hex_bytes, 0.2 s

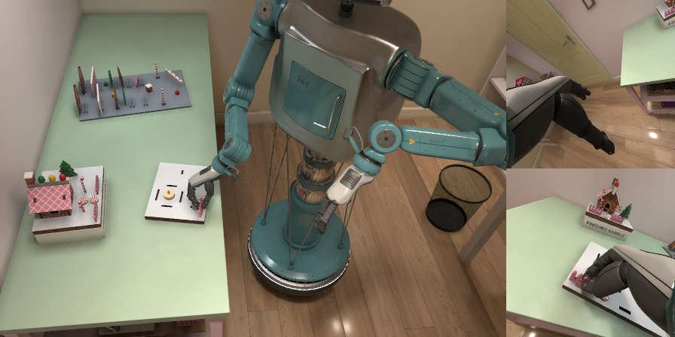R -103 1116 872, -1 94 -34, -100 2 8, 1, tips 15 38 124, 22 54 125, 4 55 126. L 241 849 653, 0 100 0, 69 0 73, 96, tips 15 12 123, 21 -106 124, 4 -106 125. Base. Camera 1162, 4 73 68, 100 -6 0

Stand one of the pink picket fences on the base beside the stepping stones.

8027DD80775A81D7C2FFC800800800800800800800800800800800800800800800000800800800800800800800800800800800800
